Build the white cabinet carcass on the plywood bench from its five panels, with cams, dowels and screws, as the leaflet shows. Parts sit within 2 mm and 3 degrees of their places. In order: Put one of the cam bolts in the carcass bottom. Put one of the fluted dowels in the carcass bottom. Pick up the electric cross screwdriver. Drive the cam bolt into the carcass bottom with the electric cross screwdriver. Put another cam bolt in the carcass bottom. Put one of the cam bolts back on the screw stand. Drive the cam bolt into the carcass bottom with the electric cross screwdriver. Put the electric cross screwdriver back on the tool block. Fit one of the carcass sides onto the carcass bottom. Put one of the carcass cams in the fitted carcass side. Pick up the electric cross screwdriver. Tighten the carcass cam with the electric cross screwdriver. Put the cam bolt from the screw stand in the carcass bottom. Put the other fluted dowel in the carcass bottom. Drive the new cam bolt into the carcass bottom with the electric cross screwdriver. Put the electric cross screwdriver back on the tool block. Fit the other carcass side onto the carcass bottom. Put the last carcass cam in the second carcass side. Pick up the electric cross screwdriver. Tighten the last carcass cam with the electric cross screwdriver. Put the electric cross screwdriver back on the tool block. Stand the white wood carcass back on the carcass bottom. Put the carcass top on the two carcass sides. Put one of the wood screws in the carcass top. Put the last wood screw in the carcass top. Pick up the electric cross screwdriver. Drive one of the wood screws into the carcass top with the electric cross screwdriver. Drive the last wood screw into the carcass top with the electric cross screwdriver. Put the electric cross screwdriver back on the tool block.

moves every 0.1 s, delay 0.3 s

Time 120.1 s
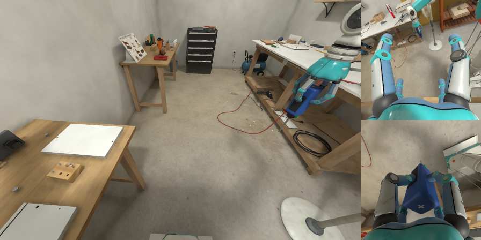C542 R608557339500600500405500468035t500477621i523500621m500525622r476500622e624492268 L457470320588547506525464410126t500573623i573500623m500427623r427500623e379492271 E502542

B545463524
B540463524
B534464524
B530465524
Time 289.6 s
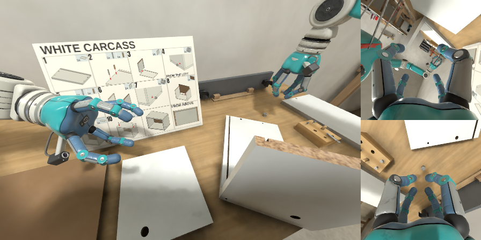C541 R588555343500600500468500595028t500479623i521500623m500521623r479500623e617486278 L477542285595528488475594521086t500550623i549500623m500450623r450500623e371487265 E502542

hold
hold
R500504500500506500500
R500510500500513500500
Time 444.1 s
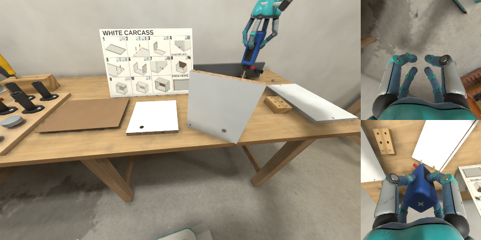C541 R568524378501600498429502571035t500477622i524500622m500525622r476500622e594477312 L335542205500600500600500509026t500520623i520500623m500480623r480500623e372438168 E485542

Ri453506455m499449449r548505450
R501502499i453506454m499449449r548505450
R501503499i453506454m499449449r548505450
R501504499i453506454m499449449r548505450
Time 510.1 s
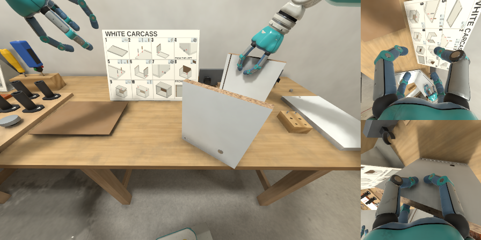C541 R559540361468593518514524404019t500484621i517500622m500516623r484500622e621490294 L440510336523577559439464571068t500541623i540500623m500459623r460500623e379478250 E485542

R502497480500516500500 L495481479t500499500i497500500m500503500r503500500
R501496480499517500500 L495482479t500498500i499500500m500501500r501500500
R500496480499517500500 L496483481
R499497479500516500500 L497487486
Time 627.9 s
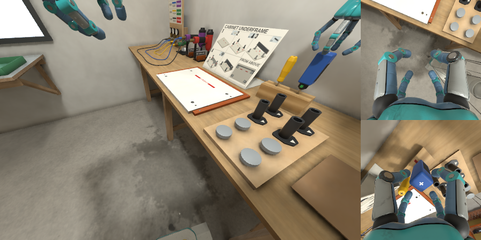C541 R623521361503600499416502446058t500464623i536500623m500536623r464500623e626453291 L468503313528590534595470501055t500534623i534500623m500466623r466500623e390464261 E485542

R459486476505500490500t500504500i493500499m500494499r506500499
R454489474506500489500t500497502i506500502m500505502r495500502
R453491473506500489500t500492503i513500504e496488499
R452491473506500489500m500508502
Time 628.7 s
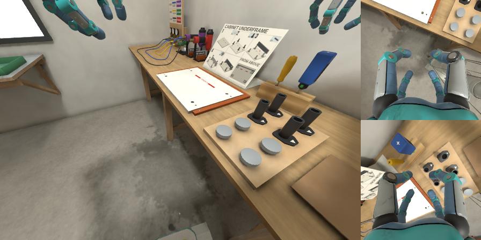C541 R593506344529595514421532448049t500469623i531500623m500531623r469500623e628442284 L468503313528590533595470501055t500534623i534500623m500466623r466500623e390464261 E485542

R489497493501501497500
R497498497500500499500
R500499499
hold
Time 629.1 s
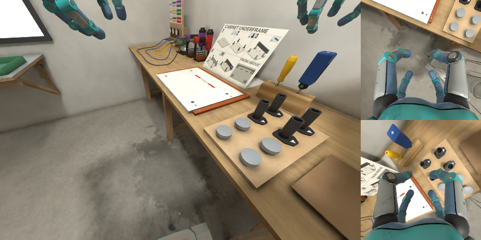C541 R580504336539590520425544451050t500468623i532500623m500532623r469500623e622440290 L468503313528590534595470501055t500534623i534500623m500466623r466500623e390464261 E485542

L500498499
R500495499e502501501 L500494499e500498500
R500487499e504500502 L500487499e500493500
R501480499e504496502 L501480499e501486500
R501475499e504493501 L501475499e501482500
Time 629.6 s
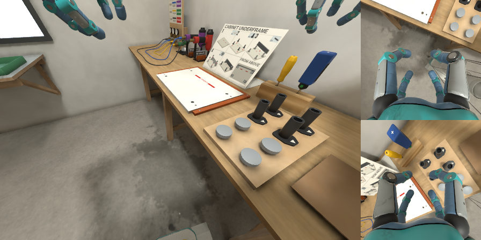C541 R580504336539590520425544451050t500468623i532500623m500532623r469500623e621440291 L468503313528590533595470501055t500534623i534500623m500466623r466500623e390464261 E485542

R500473499e503492501 L500474499e501482500
R500477499e502491501 L500478499e501483500
R500483499e501491502 L500483499e500485500
R500482499e501490502 L501481499e501484500
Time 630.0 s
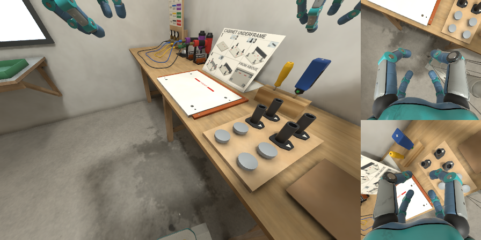C541 R580503336539590520425544451050t500468623i532500623m500532623r469500623e623445292 L468502313528590534595470501055t500534623i534500623m500466623r466500623e390465261 E485542

R500479499e501489502 L501479499e501483500
R500478499e501489502 L500478499e500482500
R501479499e501490502 L500479499e500483500
R500483499e502492502 L500483499e500485500
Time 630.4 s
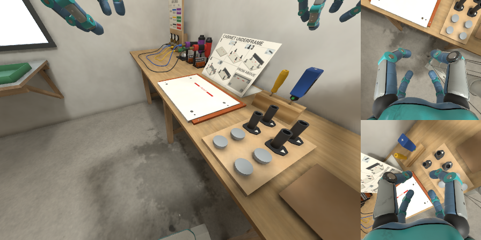C541 R580502336539590520425544451050t500468623i532500623m500532623r469500623e624449292 L468501313528590534595470501055t500534623i534500623m500466623r466500623e390465261 E485542

R500491499e501499502 L500491499
Re501504501
hold
hold
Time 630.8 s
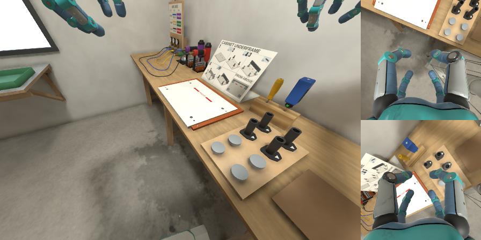C541 R580503336539590520425544451050t500468623i532500623m500532623r469500623e624454293 L468502313528590534595470501055t500534623i534500623m500466623r466500623e390468262 E485542

hold
hold
B505500497
B516500492
B529500483
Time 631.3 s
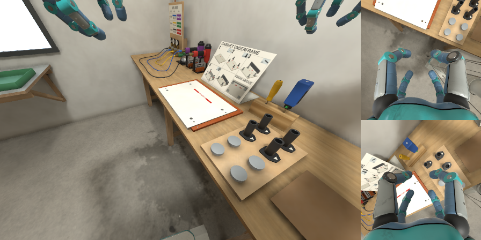C541 R580504336539590520425544451050t500468623i532500623m500532623r469500623e624456293 L468503313528590533595470501055t500534623i534500623m500466623r466500623e390468262 E485542

B541499474
R501501505 L500501505 B551499468
B558498466
B559497467
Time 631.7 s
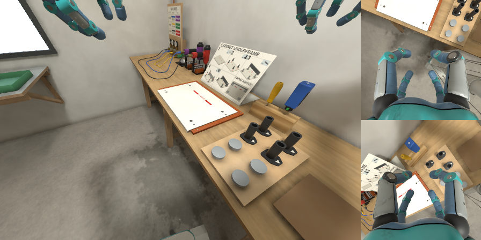C541 R580504336539590521425544451050t500468623i532500623m500532623r469500623e624456295 L468502313528590534595470501055t500534623i534500623m500466623r466500623e390468263 E485542

B556496472
B551496481
R500498498 B542495490
B528494498
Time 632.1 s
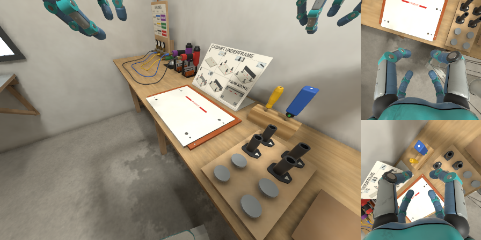C541 R580504336539590520425544451050t500468623i532500623m500532623r469500623e625456293 L469503313528590534595470501055t500534623i534500623m500466623r466500623e391468262 E485542

B513493509
B499493514
B486494496
B474496476
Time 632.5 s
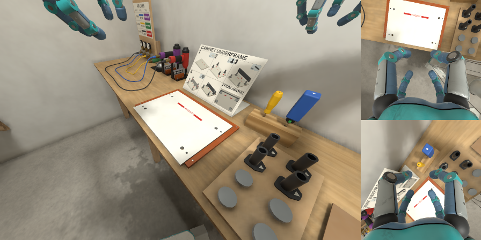C542 R580504336539590520425544450050t500468623i532500623m500532623r469500623e625455291 L469503313528590533595470502055t500534623i534500623m500466623r466500623e391468260 E485542

R503498497 B463498458
L503497497 B453499447
R502498495 L502497496 B445499442
B440499437
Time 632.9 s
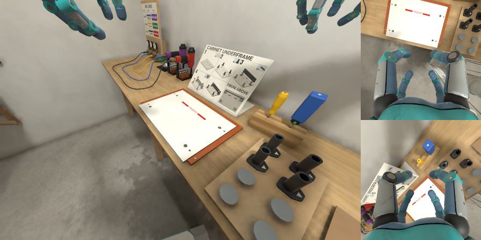C542 R580504336539590520425544450050t500468623i532500623m500532623r469500623e625455292 L469503312528590533595470501055t500534623i534500623m500466623r466500623e391468261 E485542

B438499433
B438499432
B439500431
R500498499 L500499500 B444499434
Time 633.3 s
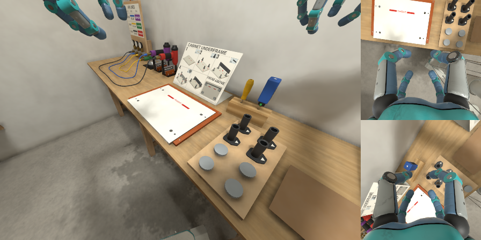C541 R580504336539590520425544451050t500468623i532500623m500532623r469500623e625456293 L469503313528590534595470501055t500534623i534500623m500466623r466500623e391468262 E485542

B452498441
B462498446
B473498452
R499500503 L499500502 B485498463
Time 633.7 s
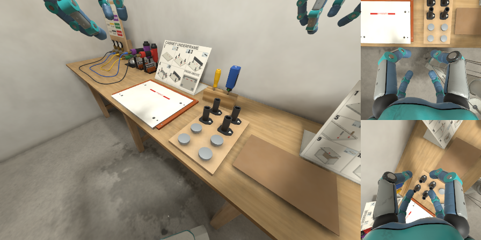C541 R580504336539590520425544451050t500468623i532500623m500532623r469500623e624456293 L469503313528590534595470501055t500534623i534500623m500466623r466500623e390468262 E485542

B495497473
R498500502 B500497479
B502497478
B503496473
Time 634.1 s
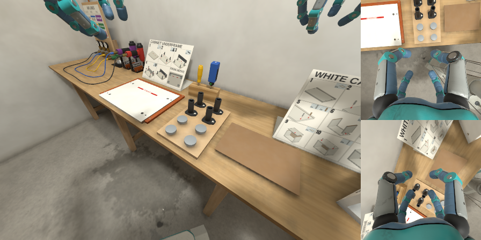C541 R580504336539590520425544451050t500468623i532500623m500532623r469500623e624456293 L469503313528590534595470501055t500534623i534500623m500466623r466500623e390468262 E485542

B504495467
B505493461
B506492453
B506491448
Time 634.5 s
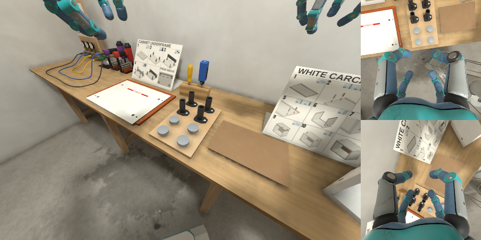C541 R580504336539590520425544451050t500468623i532500623m500532623r469500623e625456293 L469503313528590533595470501055t500534623i534500623m500466623r466500623e391468262 E485542

R501499500 B507489443
B508487440
B508484439
L501499501 B507482438
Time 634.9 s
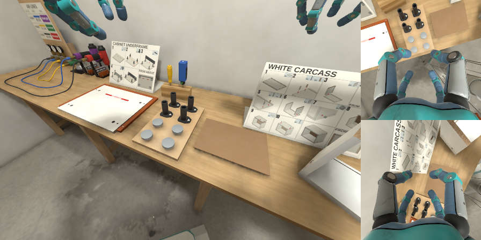C541 R580504336539590520425544451050t500468623i532500623m500532623r469500623e625456293 L469503313528590533595470501055t500534623i534500623m500466623r466500623e391468262 E485542

R501499499 L501499500 B507480437
B508477439
B508474440
R500499501 B507472442
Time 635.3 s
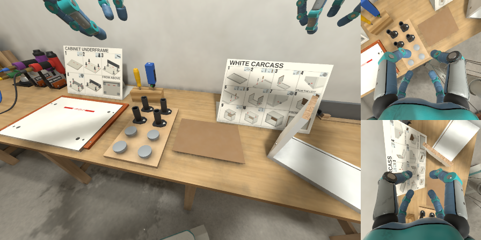C541 R580504336539590520425544451050t500468623i532500623m500532623r469500623e625456293 L469503313528590533595470501055t500534623i534500623m500466623r466500623e391468262 E485542

B506469442
B506466447
B505463453
R500499501 B504461457
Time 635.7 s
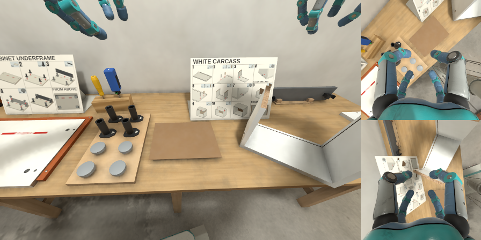C541 R580504336539590520425544451050t500468623i532500623m500532623r469500623e625456293 L469503313528590533595470501055t500534623i534500623m500466623r466500623e391468262 E485542

B504459463
B503456470
B502454477
B502452485
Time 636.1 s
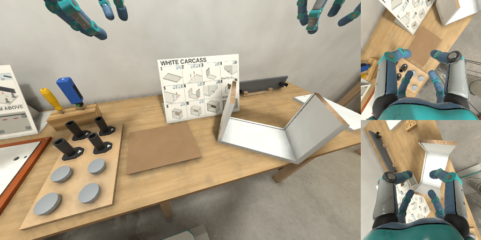C541 R580504336539590520425544451050t500468623i532500623m500532623r469500623e625456293 L469503313528590533595470501055t500534623i534500623m500466623r466500623e391468262 E485542

R499498499 B502451487
B502451487
B502451487
R501499499
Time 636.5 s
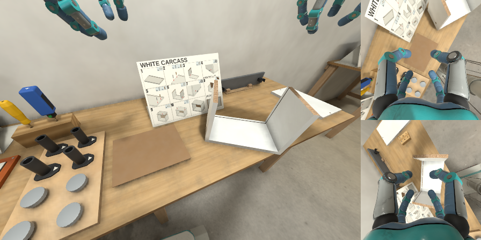C541 R580504336539590520425544451050t500468623i532500623m500532623r469500623e625455292 L469503313528590533595470501055t500534623i534500623m500466623r466500623e391468261 E485542

hold
hold
hold
L500498498
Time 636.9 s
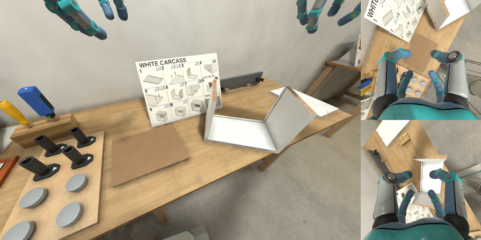C541 R580504336539590520425544451050t500468623i532500623m500532623r469500623e625456293 L469503313528590534595470501055t500534623i534500623m500466623r466500623e391468262 E485542

hold
hold
R500499500
hold
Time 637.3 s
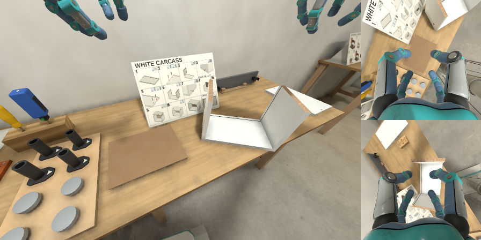C541 R580504336539590520425544451050t500468623i532500623m500532623r469500623e625456293 L469503313528590534595470501055t500534623i534500623m500466623r466500623e391468262 E485542

Rt500501500i499500500m500499500r501500500 Li499500500r501500500 B500500500
R495499497500497501500t500504499i495500499m500495499r505500499 L499503499501502501500t500496500i495500500m500505500r505500500
R491501494501493502500t500511496i485500495m500485495r515500495 L501511499502506503500
R471506499501483504500t500505498i494500498m500494498r507500498 L490524507503508505500t500496500i495500500r505500500
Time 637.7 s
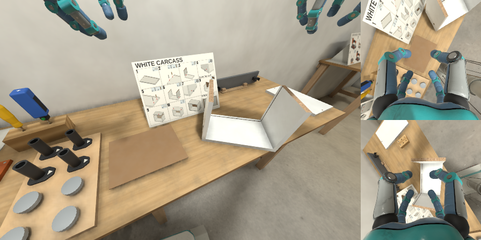C541 R580504336539590520425544451050t500468623i532500623m500532623r469500623e625456293 L469503313528590533595470501055t500534623i534500623m500466623r466500623e391468261 E485542

R455510502500476505500t500498501i502500501m500502501r497500501 L483539513504512507500t500496500i495500500m500505500r505500500
R452511497502472505500i507500503m500507503 L484545513505516509500t500496500i495500500m500504500r505500500
R455512489504470505500 L489545509505518510500t500496500i495500500m500504500r505500500
R456514486505469504500 L490545509505518511500t500496500i495500500m500504500r505500500
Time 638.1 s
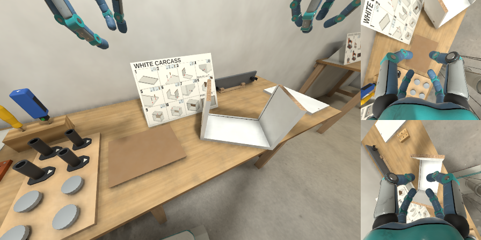C541 R574506336533591526431542441033t500476621i522500620m500522620r478500621e623457295 L467509314526590534596475494047t500531623i530500623m500470623r470500623e390471262 E485542

R455517488506469503500 L488547513505518511500t500496500i495500500m500504500r505500500
R455521490508470503500 L485548515505518510500t500496500i495500500m500504500r505500500
R456524487510470502500 L486548514505519510500t500496501i495500500m500505501r505500500
R460526482511470501500 L487546512505519510500t500496501i494500500m500505501r505500500
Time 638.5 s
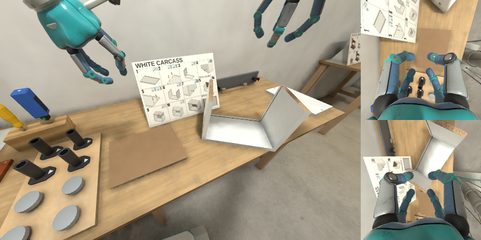C541 R553512333512591540460541418044t500471623i529500623m500529623r471500623e618462300 L461529320521591534594490468038t500526623i524500623m500474623r476500623e390479261 E485542

R464528480512471500500 L487546511504518511500t500496500i494500500m500505500r506500500
R466531479513473500500 L487546512504518511500t500494500i494500500m500507500r506500500
R467533478514474499500 L487546513503518510500t500494500i494500500m500507500r506500500
R470535476516475498500 L487546513503517510500t500495500i494500500m500506500r506500500
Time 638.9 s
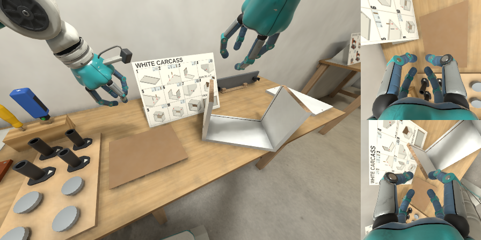C541 R534522327489585552497552415045t500471623i529500623m500529623r471500623e612471304 L455550326517592535582507443028t500521623i519500623m500479624r481500623e392487260 E485542

R472536475517476498500 L488545510503515509500t500495499i494500499m500507499r506500499
R474537474518478498500 L491537507503511507500t500495499i494500499m500507499r506500499
R476538474518479498500 L495527504501506504500t500495500i494500499m500506499r506500499
R477538473518480498500 L498515501500503502500i495500500m500506500r505500500
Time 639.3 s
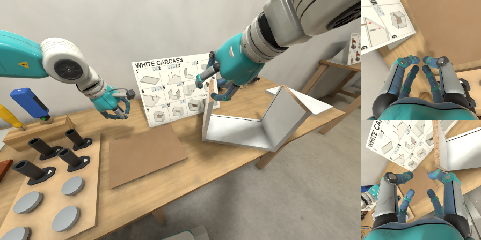C541 R519537318468573560530568433045t500471623i529500623m500529623r471500623e605485306 L449571332512593535562521424015t500514623i512500624m500486624r488500624e399495261 E485542

R478538473519481498500e480535490 Lt500496501i495500500m500506500r505500500
R480539472520483498500e478535488 L500499499501500500500t500495500m500506499
R480539472520484497500 Lt500494499
R481540472520485497500 Lt500494497i491500496m500510495r509500496
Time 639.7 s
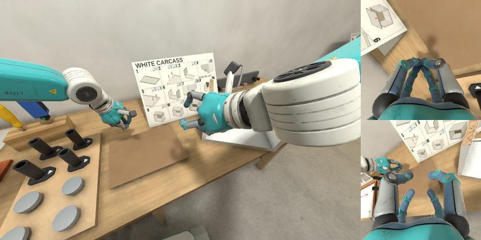C541 R508553307450558564549580465045t500471623i529500623m500529623r471500623e597502303 L447584334510593536551526418005t500510623i507500624m500491624r493500624e405501262 E485542

R481540472521485497500 Lt500494496i490500495m500511494r510500495
R482539475520487498500 Lm500511495
R481537481517490498500 Lt500494497
R482529490512493499500
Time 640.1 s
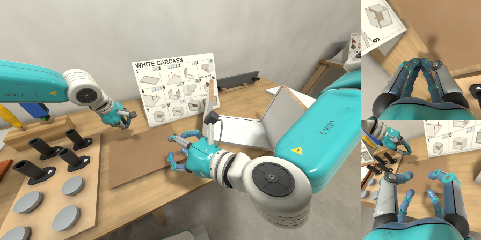C541 R499571295436541565556583503045t500471623i529500623m500529623r471500623e587517296 L447585334510593536551527418002t500508625i507500625m500492625r493500625e405501262 E485542

R486519499506496499500
R492511502502499499500
Re493500500 Li492500495m500510495r508500495
R500499500500500500500
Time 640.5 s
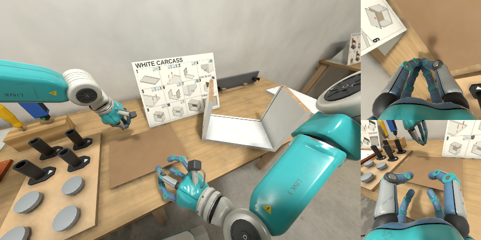C541 R490586287427526563555577532045t500471623i529500623m500529623r471500623e577529287 L447585335510593536551527418002t500508624i506500625m500493625r494500625e405501262 E485542

R500498500
hold
Lt500495497
L501501499m500509495
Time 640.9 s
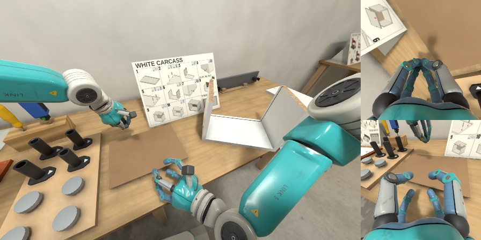C541 R488589287426525562555576534045t500471623i529500623m500529623r471500623e573530286 L447585335510593536551527419002t500508624i506500624m500493625r494500624e405501262 E485542

L501509499
L501517500
R499499499 L500522499
L500523499500500500500i493500496r507500496
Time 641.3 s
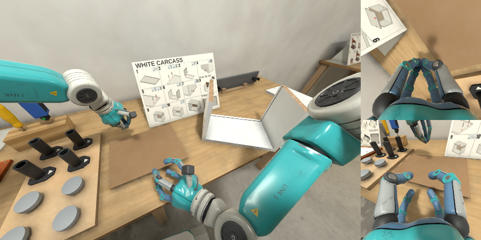C541 R488589287426525562555576534045t500471623i529500623m500529623r471500623e573530286 L447585335510593536551527419002t500508624i506500624m500493625r494500624e405501262 E485542

L499521499
L500516500
R501498500 L501510499
L501505500m500508495
